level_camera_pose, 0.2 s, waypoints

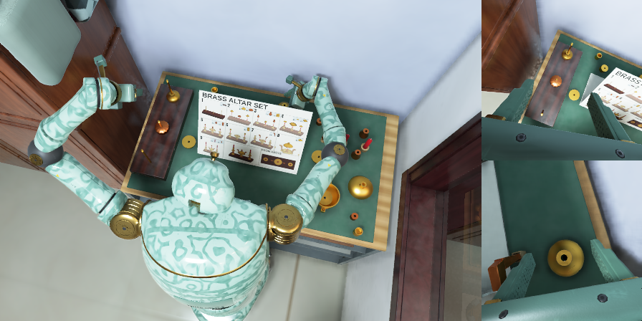R 156 1387 771, -51 85 14, 27 0 96, 77. L -370 965 582, 2 85 53, 100 0 -4, 75. Base. Camera 1444, -2 94 35, 100 2 0
R539847443449585514527500596077 L407741396502585553600500496075 B500500500

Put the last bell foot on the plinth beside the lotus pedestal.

R539851443
